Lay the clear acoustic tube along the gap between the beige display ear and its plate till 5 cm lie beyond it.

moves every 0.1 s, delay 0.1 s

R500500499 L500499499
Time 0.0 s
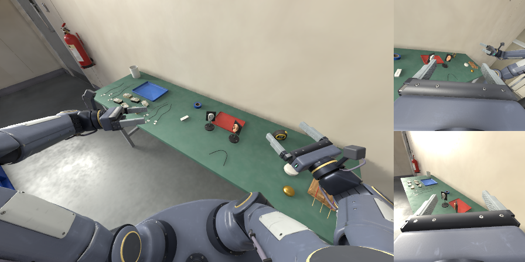C551 R573584321474507596595484527110e530536235 L453585341597507524525465410110e412540262

hold
R500501500499499501500
R499504501497497502500e508499499
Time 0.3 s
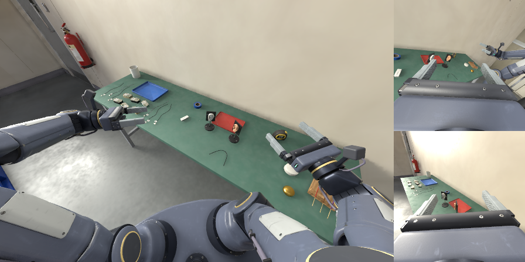C551 R573584321474507596595484527110e530536235 L453585341597507524525465410110e412540262

R497507503495495503500e513499497
R495510504494493504500e518499496
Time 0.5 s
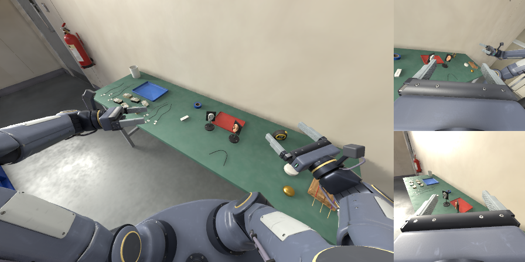C551 R573585321471509595594486530110e532536235 L453585341597507524525465410110e413540262

R493513506492491504500e522499497 L501500499
R491516507489490505500e526499498
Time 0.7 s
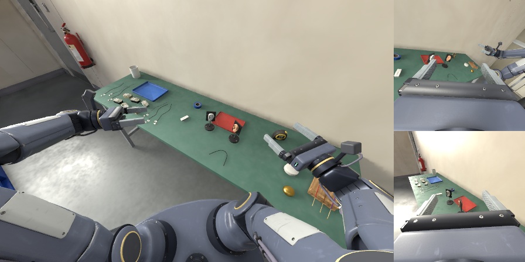C551 R571587322466513593593491536110e535536234 L453585341597507524525465410110e412540262

R490518507487489505500e529499499
R489520507486487504500e533499502
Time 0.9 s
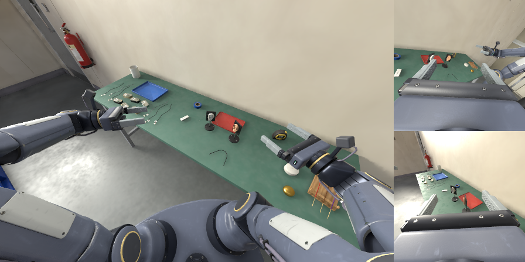C551 R569591324458519589590497543110e541536234 L453585341597507524525465410110e412540262

R487523509485486503500e535500506
R486525510483486501500e535500509
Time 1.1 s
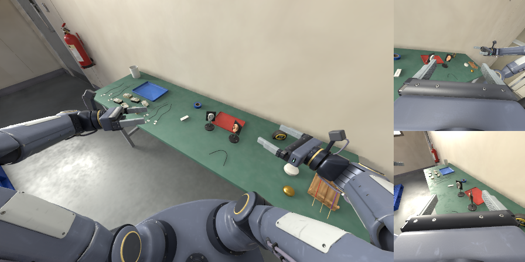C551 R567594325451525584587503550110e548535234 L453585341597507524525465410110e412540262

R485526510482485499500e536500513
R484526511482485497500e535500518
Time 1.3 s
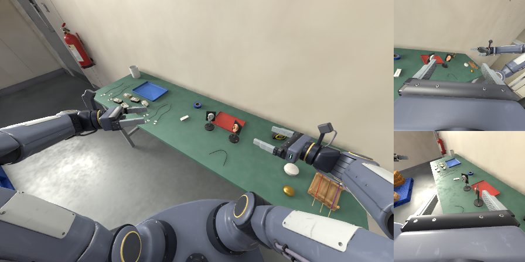C551 R564600328441536572580512559110e555535236 L453585341597507524525465410110e412540262

R484527512482486495500e532501522
R484527513483487492500e527501526
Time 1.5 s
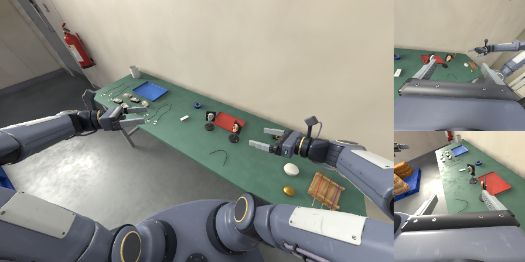C551 R561605330435544563574517565110e563535240 L453585341597507524525465410110e412540262

R484525514485487489500e523501529
R483523517487487487500e519501532
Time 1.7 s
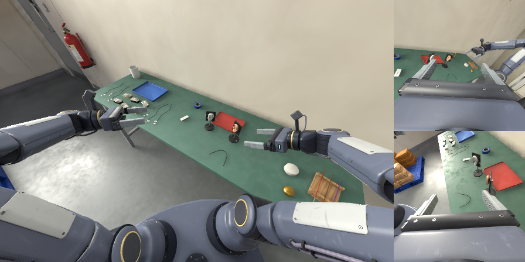C551 R558611333432554550569522569110e568536245 L453585341597507524525465410110e412540262

R483520519489488486500e513501533
R482518521492489484500e507501533
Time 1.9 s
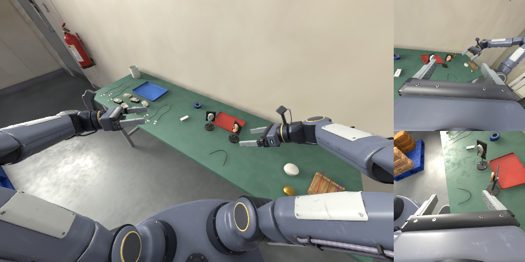C551 R553617338434567535563523574110e573536252 L453585341597507524525465410110e412540262

R481514522495490483500e501500532 L500499499
R480510523497491483500
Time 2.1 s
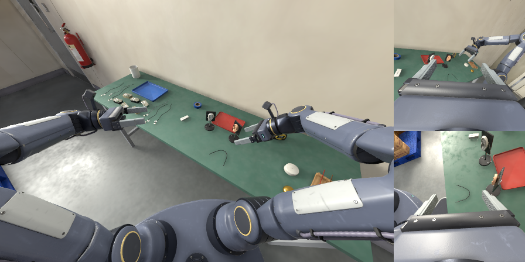C551 R549620342440576526559520578110e574536259 L453585341597507524525465410110e412540261

R479507524499492484500
R478504524502493485500
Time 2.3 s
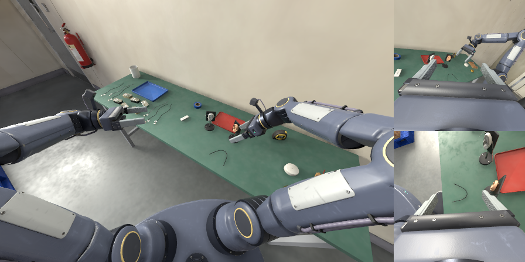C551 R545622347449583520556515581110e574536265 L453585341597507524525465410110e412540262

R477501523504493486500e486498522
R477498521505494488500
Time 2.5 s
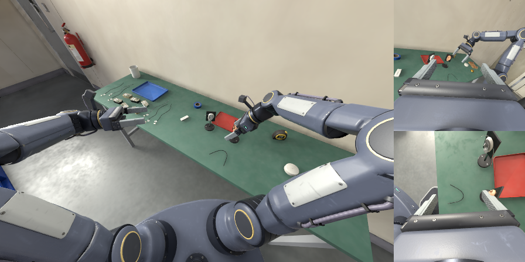C551 R541623352457588519553508584110e572536271 L453585341597507524525465410110e412540261

R476496520505495489500
R478496517505496491500
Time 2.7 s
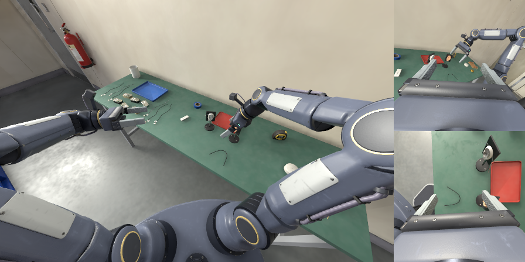C551 R536623357463591520550501587110e569535275 L453585341597507524525465410110e412540261

R482495513505496493500
R485495509504497494500
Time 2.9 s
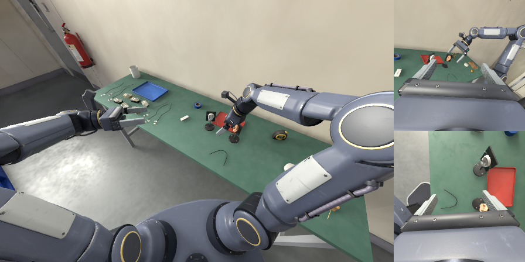C551 R532622361469592522547495588110e566535278 L453585341597507524525465410110e413540261

R489496506504498496500
R494498503
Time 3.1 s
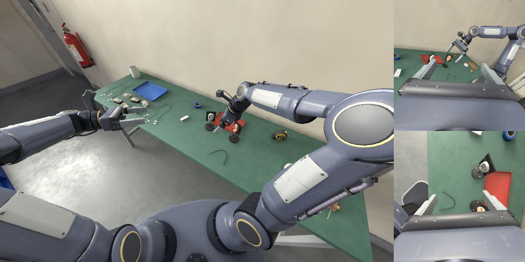C551 R529621363472593524545491589110e564535279 L453585341597507524525465410110e412540261

R498499500
hold
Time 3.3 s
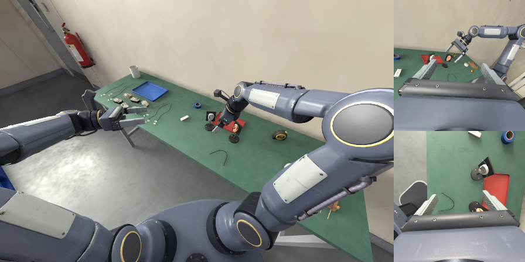C551 R528621363472593525545489589110e564535280 L453585341597507524525465410110e413540261

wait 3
R501499498
hold
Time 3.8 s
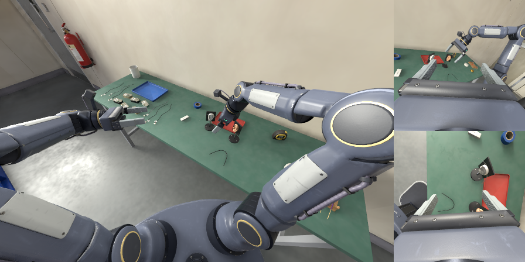C551 R528621363472593525545489589110e564535279 L453585341597507524525465410110e412540261

hold
hold
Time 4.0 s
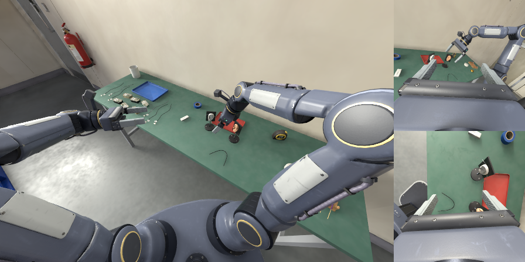C551 R528621363472593525545489589110e564535279 L453585341597507524525465410110e412540261

R502503504500500500460e492499505
R503508510500500500460
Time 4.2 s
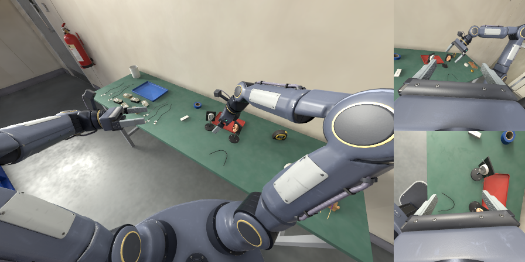C551 R528621363472593525545489589110e564535279 L453585341597507524525465410110e412540261

R505516519500500500460
R508524527500500500460
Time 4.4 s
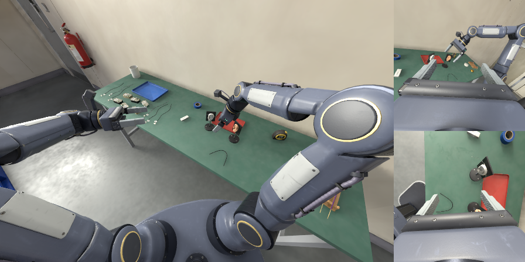C551 R528624366472593525545489589097e561534281 L453585341597507524525465410110e413540262

R510529533500500500460
R511532536500501500460
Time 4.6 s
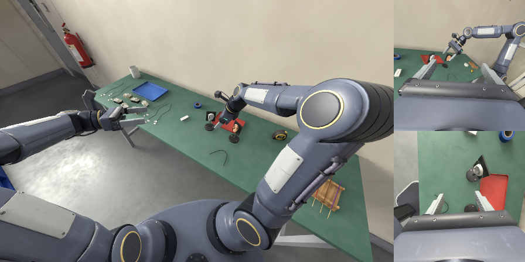C551 R530629373472593525544489589068e558536288 L453585341597507524525465410110e413540261

R511532536500501500468
R511532536
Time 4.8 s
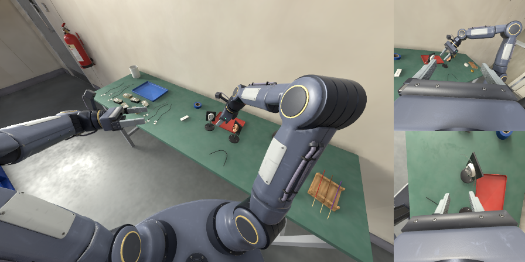C551 R533636380473593525545490589039e555539297 L453585341597507524525465410110e413540261

R507531531501500500500
R502529524
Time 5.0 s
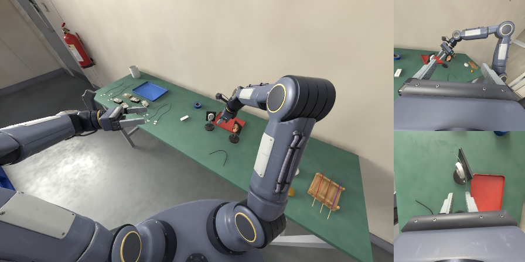C551 R535643388473593524545490589029e553543306 L453585341597507524525465410110e413540261

R496525515
R493522509
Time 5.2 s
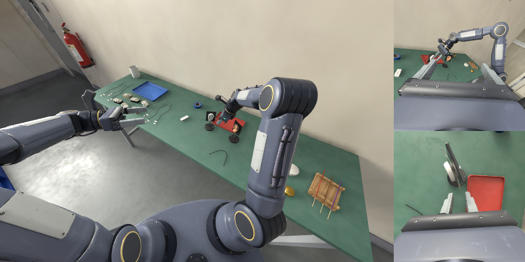C551 R535649392473593525545490589029e552548312 L453585340597507524525465410110e412540261

R493518505
R495513503
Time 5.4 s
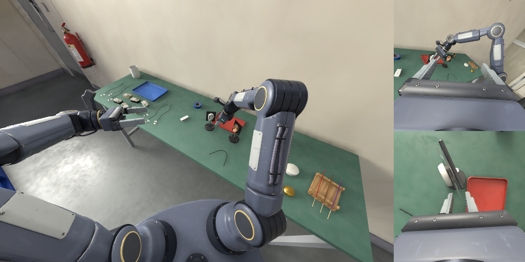C551 R533654394473593525545490589029e551551316 L453585340597507524525465410110e413540261

R497506501
hold
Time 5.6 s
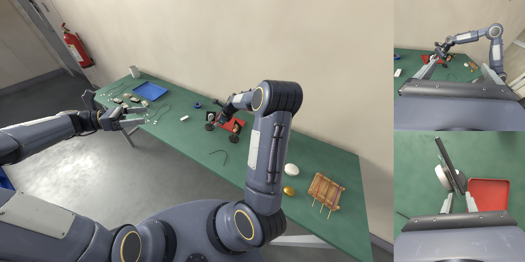C551 R532656395473593525545489589029e550552318 L453585340597507524525465410110e413540261

R500499499
R500499499500500500472
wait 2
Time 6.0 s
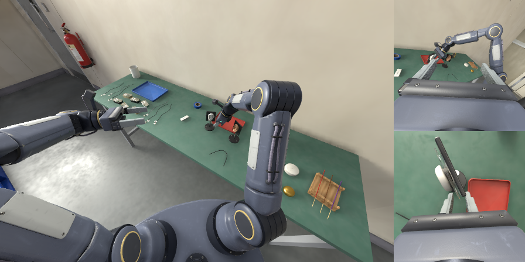C551 R532656395473593525545489589029e550553318 L453585340597507524525465410110e413540261

hold
hold
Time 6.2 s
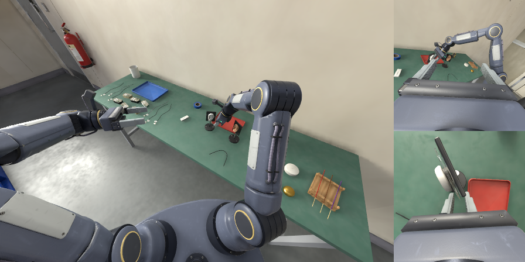C551 R532656395473593525545489589018e550553318 L453585340597507524525465410110e413540261

hold
hold
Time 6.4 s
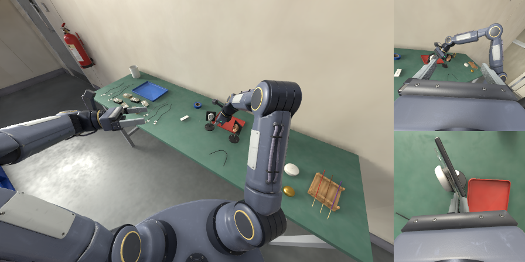C551 R532656395473593525545489589002e550553318 L453585340597507524525465410110e413540261

hold
R501495498
R502490498
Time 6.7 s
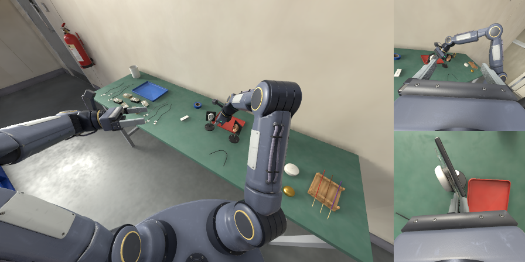C551 R532656395473593525545489589002e550553318 L453585340597507524525465410110e413540261

R503481498
R502473499
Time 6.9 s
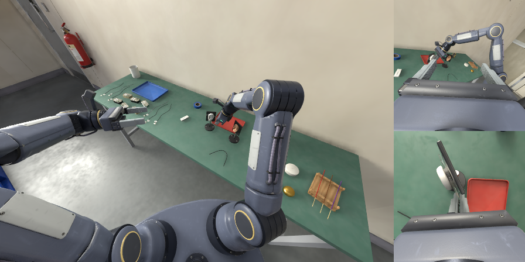C551 R532654394473593525545489589002e550552317 L453585340597507524525465410110e413540261

R501467499
R500466499
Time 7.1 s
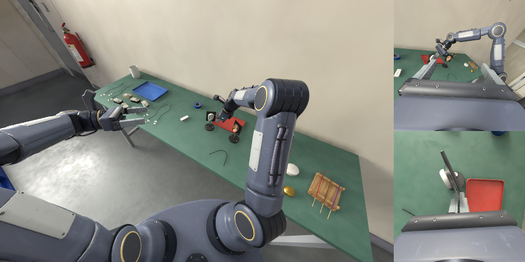C551 R533648394473593525545489589002e550550315 L453585340597507524525465410110e412540261

R499471496
R499478491
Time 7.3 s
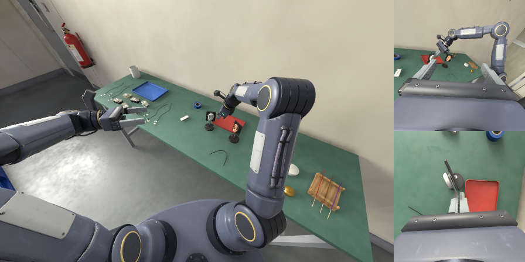C551 R533642394473593525545489589002e550547312 L453585340597507524525465410110e413540261

R499485482500501500500
R500490475500503500500
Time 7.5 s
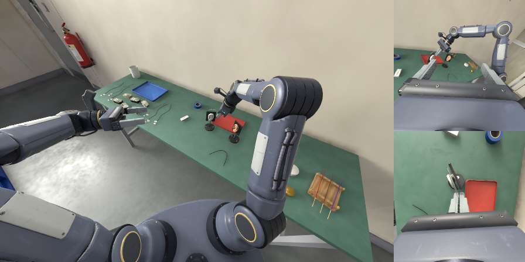C551 R532637392473593525545489589002e551545309 L453585340597507524525465410110e413540261

R503495470500508500500
R506498469499513499500
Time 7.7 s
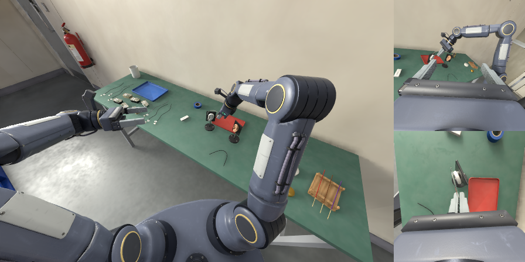C551 R532635386473593526548489587002e551543304 L453585340597507524525465410110e413540261

R508500471498517498500
R509501472498519497500
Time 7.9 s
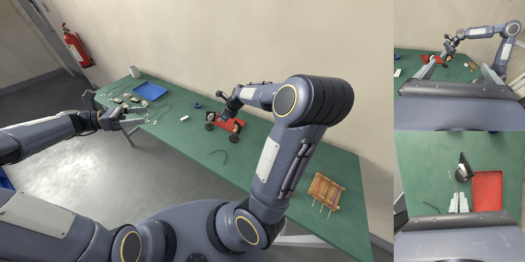C551 R534635380477593528557489582002e552539299 L453585341597507524525465410110e412540261

R510502473498519497500
R512502475499519498500
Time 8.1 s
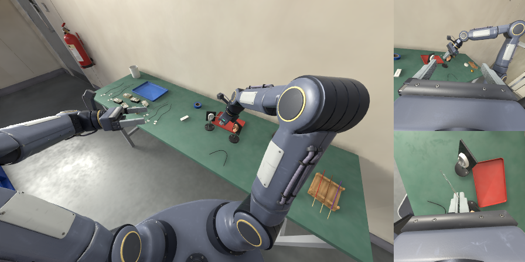C551 R536636375483594530567489573002e551537294 L453585341597507524525465410110e413540261

R514502477499519498500
R515502479498519498500
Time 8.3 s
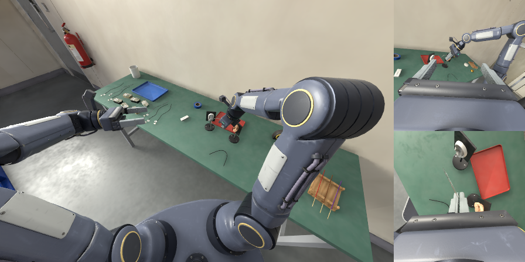C551 R538636370488594531577489563002e551535289 L453585341597507524525465410110e413540261

R517502482498519498500
R518502485498519497500
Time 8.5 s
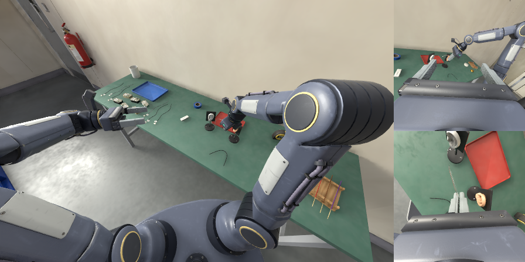C551 R541637366494595531584489552002e550534286 L453585341597507524525465410110e412540261

R520502487498520497500e480498494
R521502488498519498500e472499496
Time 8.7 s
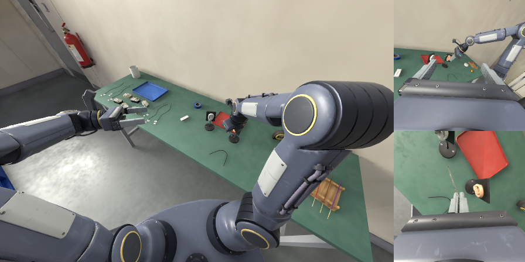C551 R545637363500595530591487540002e548533284 L453585341597507524525465410110e412540261

R520501490499518498500e470501498
R519501490499517498500e472502499
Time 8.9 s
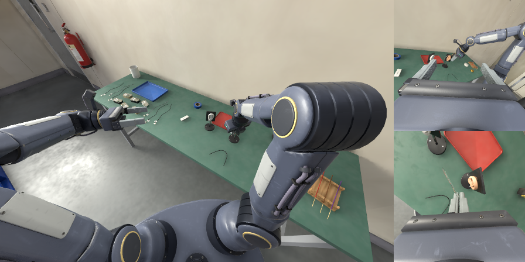C551 R550638361505596529595487528002e542533283 L453585341597507524525465410110e413540261

R515501492499513498500e477503501
R509500495499508499500e484502502
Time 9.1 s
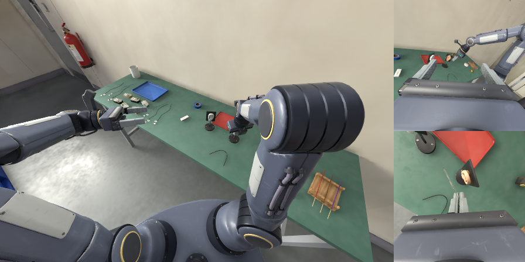C551 R553638359510596527598486516002e537533282 L453585341597507524525465410110e413540261

R505500497500504499500
hold
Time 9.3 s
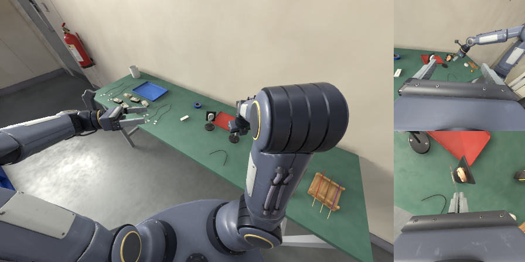C551 R555638358512596526598485511002e533534283 L453585341597507524525465410110e413540261

hold
hold
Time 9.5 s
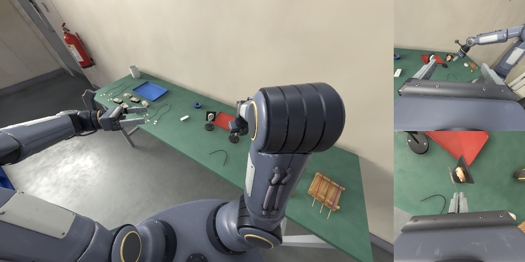C551 R555638358512596526598485511002e532534283 L453585341597507524525465410110e413540261

hold
hold
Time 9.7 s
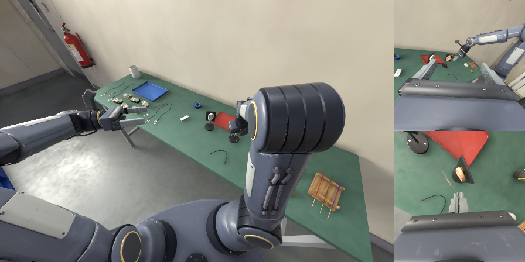C551 R555638358512596526598485511002e532534283 L453585341597507524525465410110e413540261

hold
hold
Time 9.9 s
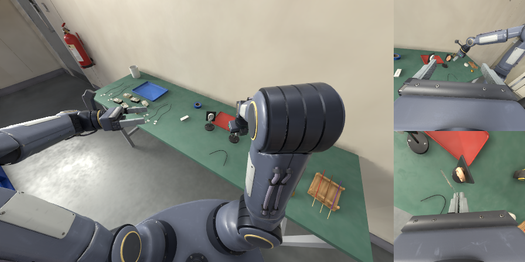C551 R555638358512596526598485511002e532534283 L453585341597507524525465410110e413540261

hold
R502500500
